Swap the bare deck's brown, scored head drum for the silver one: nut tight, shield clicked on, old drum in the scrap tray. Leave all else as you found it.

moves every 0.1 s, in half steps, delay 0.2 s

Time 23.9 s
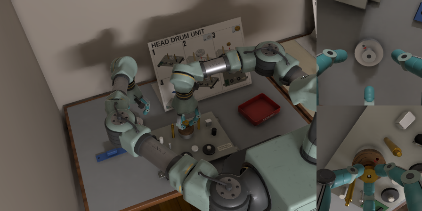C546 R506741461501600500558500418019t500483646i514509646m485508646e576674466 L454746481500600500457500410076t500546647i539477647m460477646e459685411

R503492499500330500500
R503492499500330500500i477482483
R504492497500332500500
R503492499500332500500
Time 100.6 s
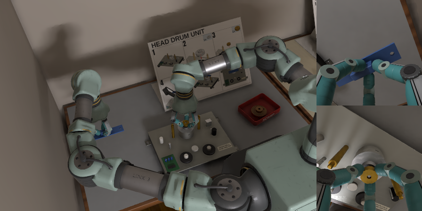C546 R506741461500600500598500522019t500483646i515509646m486510646e576668464 L430727445500600500406500466012t500514646i512493645m488492646e440682376

R501496498502672501500
R501496498502674501500
R501496498501674503500
R501496498501674503500m514487491
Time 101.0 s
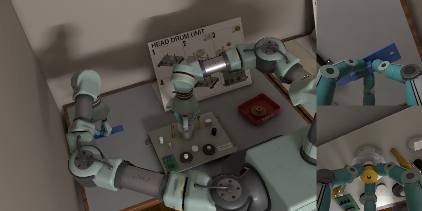C546 R506741461501600500578500438019t500483646i515509646m486510646e576670464 L430727445500600500406500466012t500514646i512493645m488492646e440682376

R503496499499672502500
R503496499500672500500
R502496501500672500500
R503496499500672500500
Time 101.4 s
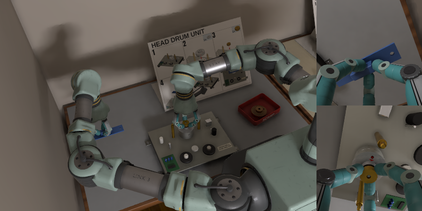C546 R506741461500600500501500400019t500482646i515508646m486509646e576672465 L430727445500600500406500466012t500514646i512493645m488492646e440682376

R503498499500672500500e496528503
R503496499499672502500
R503498499500672500500
R503496499502664501500
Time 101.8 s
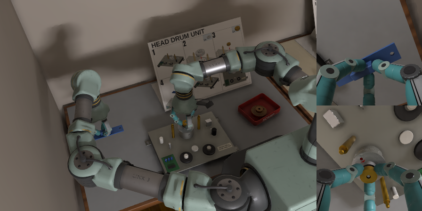C546 R506741461501600500423500436019t500482646i515508646m486509646e576674466 L430727445500600500406500466012t500514646i512493645m488492646e440682376

R503496499500624500500m513488491
hold
R504496497500534500500
hold
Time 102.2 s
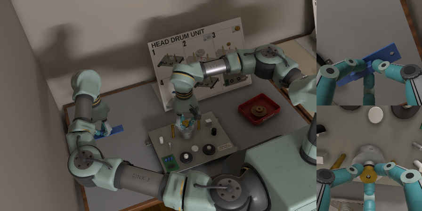C546 R506741461500600500400500510019t500482646i515508646m485509646e576678466 L430727445500600500406500466012t500514646i512493645m488492646e440682376

hold
hold
hold
hold
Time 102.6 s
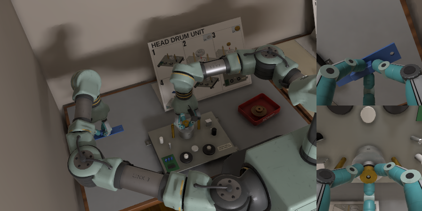C546 R506741461500600500402501519019t500482646i515509646m485509646e577678466 L430727445500600500406500466012t500514646i512493645m488492646e440682376

hold
Rt500507497i492495496m507494496
R503494499500490500500t500499500i500499500m501500500
R503490499500450500500t500498500i501501500m499501500
R503486499500404500500t500497500i502501500m498501500
R503486499500364500500t500497500i503502500m497501500
R505488498500342500500m497501500
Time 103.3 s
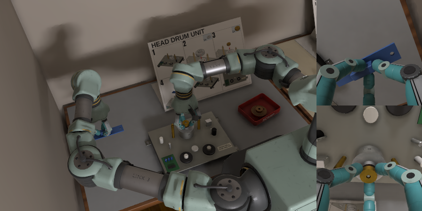C546 R506741461501600500400501508024t500479646i516510647m483510647e576678466 L430727445500600500406500466012t500514646i512493645m488492646e440682376

R503492499500334500500i503502500m497502500
R503496499500330500500
R503496499500330500500t500499500
R504498497500330500500
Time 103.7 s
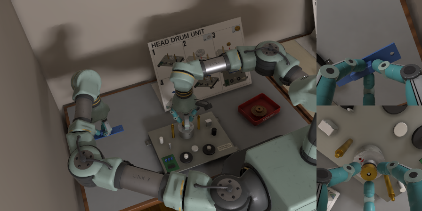C546 R506740461501600500424500435030t500477646i519511647m480511647e576674466 L430727445500600500406500466012t500514646i512493645m488492646e440682376

R504498497500330500500
R504498497500330500500
R503498499500330500500
R503496499500330500500
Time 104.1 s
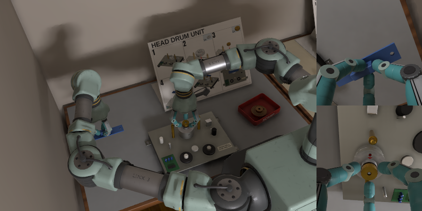C546 R506740461501600500501500400032t500476646i520512647m479512647e576671465 L430727445500600500406500466012t500514646i512493645m488492646e440682376

R503496499500328500500
R503496499500328500500
R504498497500328500500
R504498497500330500500
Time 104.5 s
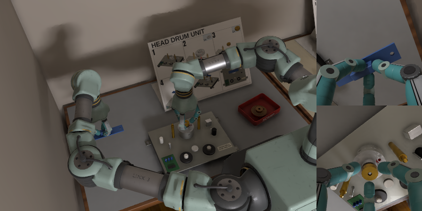C546 R506740461500600500578500437032t500476646i520512647m479512647e576668464 L430727445500600500406500466012t500514646i512493645m488492646e440682376

R504496497500330500500
R503496499500330500500
R504496500500330500500
R503498499500330500500
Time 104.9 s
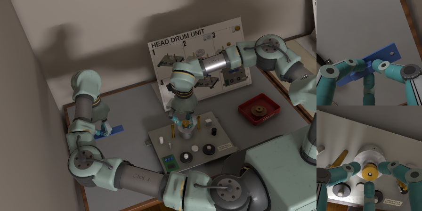C546 R506740461500600500598500520032t500476646i520512647m479512647e576667464 L430727445500600500406500466012t500514646i512493645m488492646e440682376

R503498499500330500500
R504498497500330500500
R503500499500330500500
R504504497500330500500
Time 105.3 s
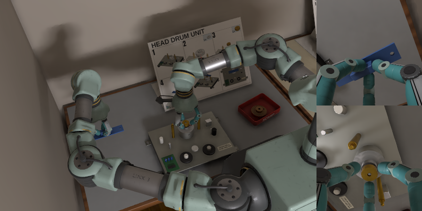C546 R506740461500600500547500588032t500476646i520512647m479512647e576665463 L430727445500600500406500466012t500514646i512493645m488492646e440682376

R503506499500330500500
R503508499500336500500
R503506499500378500500
R504502497500426500500
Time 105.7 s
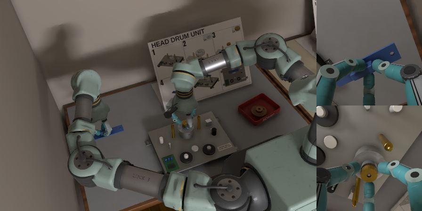C546 R506741461500600500462500592032t500476646i520512647m479512647e575665463 L430727445500600500406500466012t500514646i512493645m488492646e440682376

R504500497
Ri501500500
hold
hold
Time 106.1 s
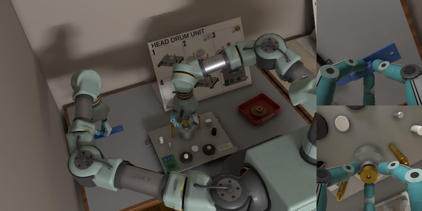C546 R506741461500600500427500569031t500476646i519512647m479512647e575665463 L430727445500600500406500466012t500514646i512493645m488492646e440682376

Rt500504500i497497500m504498500 Li482505490m518507489
Rt500505500m505497500
R503498499500502500500t500505500i496497500
Rt500505500i496497500m505497500
Rt500499500i496498500m501499500
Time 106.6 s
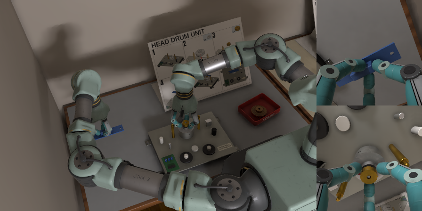C546 R506741461500600499427500568026t500479647i518510647m482511647e575665463 L430727445500600500406500466012t500514646i512492645m488493645e440682376

R503498499500510500500t500502499i498499499m503498498
R503498499500550500500t500506497i493496496m508495496e497512501
R504498497500598500500t500509497i491495495m510494495
R504496497500638500500t500508497i491496496
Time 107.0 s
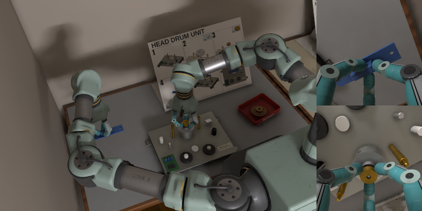C546 R506741461500600499428500569023t500480647i516509647m483510647e575665463 L430727445500600500406500466012t500514646i512492645m488493645e440682376

R504496497502658501500i491497496
R504496497502666501500m509493495
R504496497502668501500t500508496i489496494m510492494
R504498497499670502500t500509496i488495494m511491494
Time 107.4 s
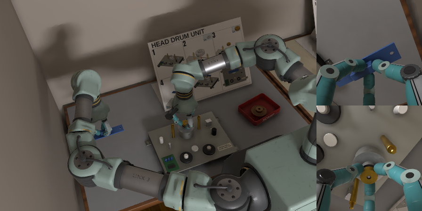C546 R506741461500600500476500597020t500482646i516508646m485510647e575666463 L430727445500600500406500466012t500514646i512492645m488493645e440682376

R504496497499670502500i487495493m512491493
R504496497499670502500 Lm517506490
R504496497500670500500
R504496497500670500500i487495494e495520502
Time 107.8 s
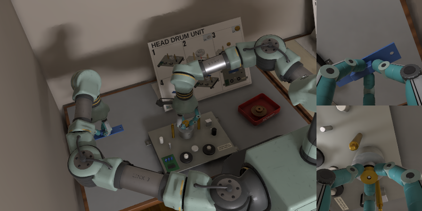C546 R506742461500600500559500581020t500482646i515508646m485510647e576667464 L430727445500600500406500466012t500514646i512492645m488493645e440682376

R502496496500672500500
R502496496500672500500
R502496496500670500500
R502496496500670500500
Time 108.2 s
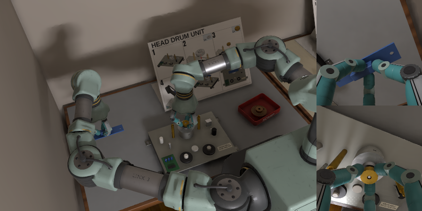C546 R506742461500600500600500507020t500482646i516508646m485510646e576669464 L430727445500600500406500466012t500514646i512492645m488493645e440682376

R502496496502670501500m511490494
R501496498502670501500
R501496498502670501500i485498493m509489494
R503498499499670502500
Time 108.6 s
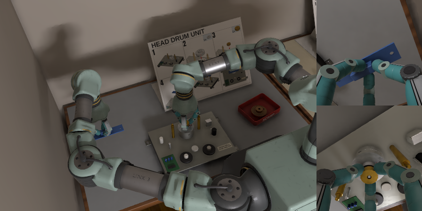C546 R506742461501600500569500427020t500482646i517507646m486511646e576671465 L430727445500600500406500466012t500514646i512492645m488493645e440682376

R503498499499672502500i482501493m506486494
R503498499499672502500m504484495
R503498499500672500500m502483495
R502496501500672500500t501511495i485501494m502482495e495528502
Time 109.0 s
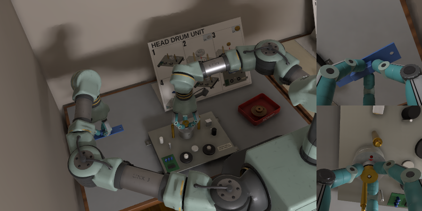C546 R506742461500600500489500401020t500482646i517506646m490513646e576673465 L430727445500600500406500466012t500514646i512492645m488493645e440682376

R501496503500672500500
R502498501500672500500
R504498500502664501500
R505498503502624501500t501512495i490498496
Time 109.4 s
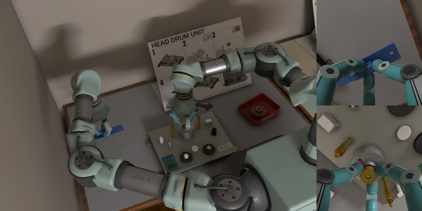C546 R506742461501600499416500445020t500480647i514508646m489512646e576676466 L430727445500600500406500466012t500514646i512492645m488493645e440682376

Rt501511495i492494496
R505498498500534500500
hold
Rt501512495i487497495
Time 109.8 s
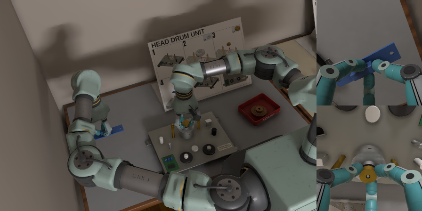C546 R506742461500600500401500513019t500480647i514509646m489512646e577679467 L430727445500600500406500466012t500514646i512492645m488493645e440682376

hold
Rt501509496i491498496m505492496 L507496499
R505498498t500503499i497499499m501496499 L523494503
R505494498t500499500i501500500m499500500 L548494508
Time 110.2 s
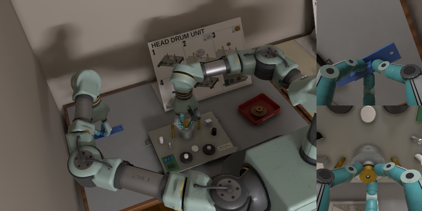C546 R506742461500600500402500518020t500480647i514508646m489512646e577679467 L430727445500600500406500466012t500514646i512492645m488493645e440682376

R505476498t500497500i502501500m498500500 L583492515500502500500
R506454501t500496500i503502500m497500500 L614490520
R518432512t500496500i503502500m496500500 L636490526
R533422527t500498500i503502500 L650488526
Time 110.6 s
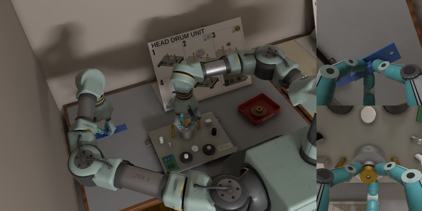C546 R506741461500600500402500519024t500478647i516509646m488515646e577678467 L435727446500600500406500466012t500514646i512492645m488493645e440681377

R558432552i503502500m495500500 L653490528
R581448573m495499500 L653490528
R598464587 L655490529i483507490m518506490
R606470594m497499501 L655488529
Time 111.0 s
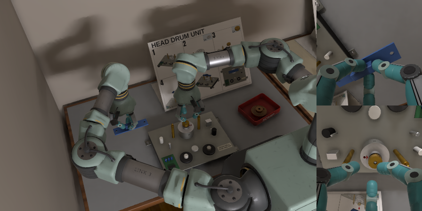C546 R510731464500600500402500519030t500475647i519511646m484514646e580672468 L455726450500600500406500467012t500514646i512492645m488493645e442679382

R607474596 L656488527
R608474595m499499500 L652490525
R607474596 L643490525
R608474595 L631492523500502500500
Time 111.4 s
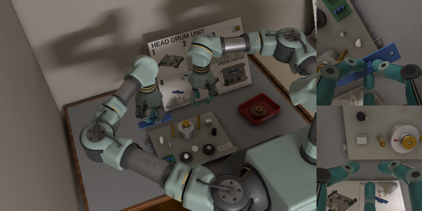C546 R524726478500600500402500519033t500475647i520512646m479513647e595668474 L478725455500600500406500467012t500514646i512492645m488493645e448675393

R603476592 L604492518
R596478583 L577492512
R578480567 L545494506e522506530
R558484549 Le513508518
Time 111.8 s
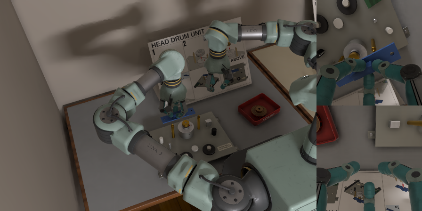C546 R540723493500600500402500518033t500475647i521512646m479512646e609665478 L498724459499600500405499467012t500514646i512492645m488493645e455671404

R535490528
hold
R507496504 L501498498
hold
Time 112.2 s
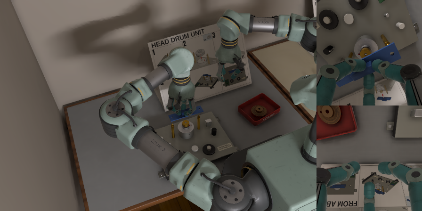C546 R550721502500600500402500518033t500475647i521512646m479512646e617664479 L504723460499600500405499468012t500514646i512492645m488493645e458670407

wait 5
R499498497 L499498497
hold
hold
hold
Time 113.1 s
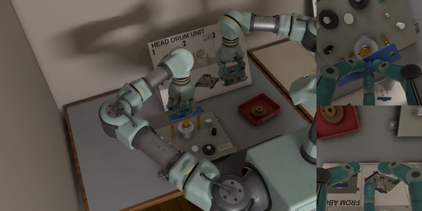C546 R550721503500600500402500519033t500475647i521512646m479512646e617664479 L504724460500600500405500468012t500514646i512492645m488493645e458671407

hold
Rt500496499i504502500m496502500 L501518498500498500500
Rt500488499i511506500m489506500 L500538500
Rt500480500i518510501m482510501 L500548500
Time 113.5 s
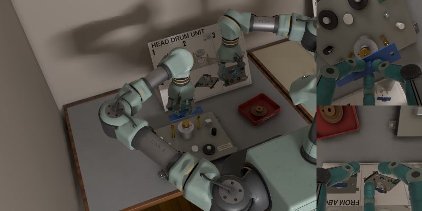C546 R550721503500600500402500519033t500475647i521512646m479512646e617664479 L504724460500600500405500468012t500514646i512492645m488493645e458671407

Rt500482500i517510500m483510500 L500546500500498500500
Ri512507500 L501536498
L501530498
L501520498
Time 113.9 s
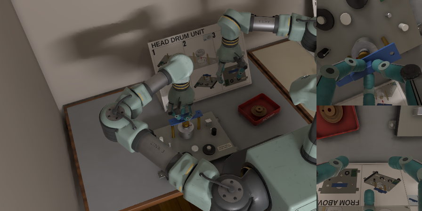C546 R550721503500600500402500519073t500455647i538522647m462522647e617664479 L503730460500600500406500467012t500514646i512492645m488493645e457675408

hold
hold
hold
L501506498t500491496i480507488m521507488
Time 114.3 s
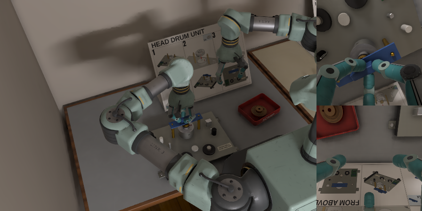C546 R550721503500600500402500519080t500452646i542524646m458524647e617664479 L503734460500600500406500466012t500514646i512493645m488493645e457678408

L501512498t500489494i478509486m523508486
L501518498t500488494i477509486
L501522498i477509486
L501524498t500487493i476510484m525509484
L501528498t500484491i479513486m522513486
Lt500483490i478513485m522513485
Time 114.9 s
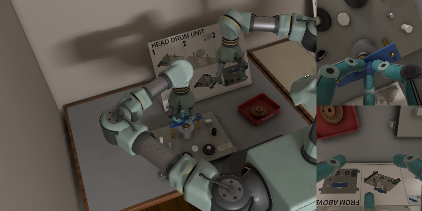C546 R550720502500600500402500518080t500452646i542524646m458524647e617664479 L503734460500600501406500466011t500513645i512493645m488493645e457678408

Lt500482489i476514483m524514483
L501518498t500480489i474514482m526514482
L501510498t500478487i472515479m528515479
L501504498t500476485i470516477m530516477
L501498498
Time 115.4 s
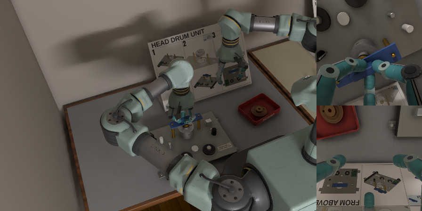C546 R550720502500600500402500519080t500452646i542524646m458524647e617664479 L503735460500600501406500466010t500513645i512494644m488494644e457679408

hold
hold
hold
hold
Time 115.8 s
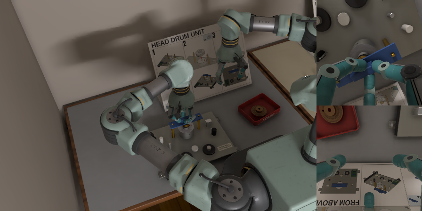C546 R550721503500600500402500519080t500452646i542524646m458524647e617664479 L503734460500600500406500466010t500513645i512494644m488494644e457678408

L501496498
L501494498t500477486i471516477m529516477
L501492498
hold
L501492498
hold
Lt500478486i472516478m529516478
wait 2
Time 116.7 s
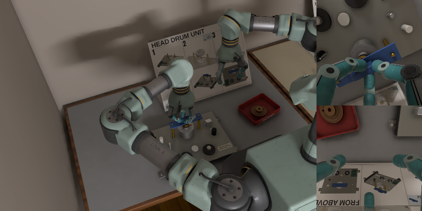C546 R550721503500600500402500519080t500452646i542524646m458524647e617664479 L503734460500600500406500466010t500513645i512494644m488494645e457678408

R502498496 L501492498t500489494i485509491m515509491
Lt500499500i499500500m501500500
Lt500501500i501499500m499499500
L499488497t500502499i502499499m498499499
L494470494t500503499i502499499m498499499
L480452491t500509500i507496500m493496500
L448446483t500517501i515491501m485491501
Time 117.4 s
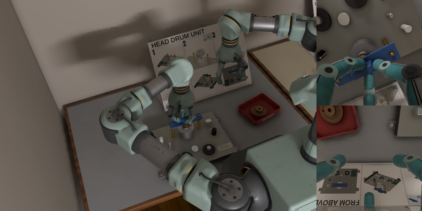C546 R550721503500600500402500519080t500452646i542524646m458524647e617664479 L503733460500600500406500466015t500515645i515492645m486493645e457677408

L413454476t500524502i521487502m479487502
L386466468t500523501i520487501m479487501
L370474464
L364478461i507496500e451518422
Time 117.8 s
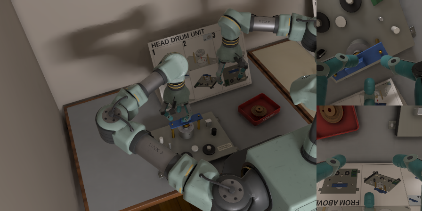C546 R550721503500600500402500519080t500452646i542524646m458524647e617664479 L497727459500600500406500466047t500532646i528485646m473485646e454673403

L363480463t500503500e456518422
L363482463i502499500
L363482463
L370482464
